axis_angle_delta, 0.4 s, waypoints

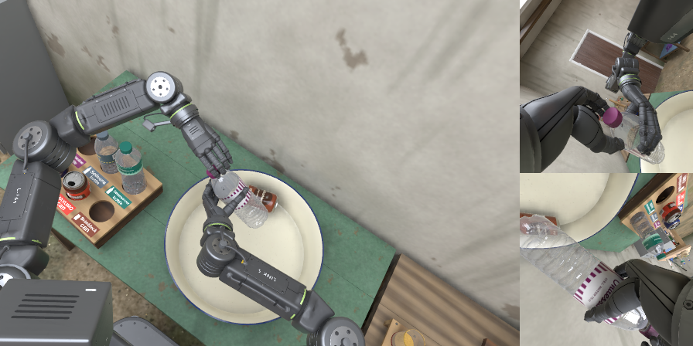R 525 27 320, 100 4 6, 1 79 -61, 58, tips 18 5 107, 17 77 106, 3 73 106, -12 73 103, -24 78 91. L 507 77 391, 11 -59 -80, 48 74 -48, 49, tips 13 -6 104, 18 -67 105, 3 -67 105, -10 -66 102, -24 -68 93. Base. Camera 141 -131 1119, 49 14 -86, 54 -82 18

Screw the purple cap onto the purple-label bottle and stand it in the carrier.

right position: 0.0 0.0 0.0; rotation: 0.94 0.01 0.34 0.2; gripper: 4.3; thumb: -0.2 1.8 0.0; index: 0.0 -1.0 0.1; middle: 0.1 -1.1 -0.1; ring: 0.0 -0.3 0.0; little: 0.1 -0.4 0.1
left position: 0.0 0.0 0.0; rotation: 0.32 0.60 0.73 0.1; gripper: 4.5; thumb: -0.1 -0.5 0.0; index: 0.0 0.0 0.0; middle: 0.0 -0.1 0.0; ring: 0.0 -0.2 0.0; little: 0.0 -0.3 0.0
base: 0.0 0.0 0.0
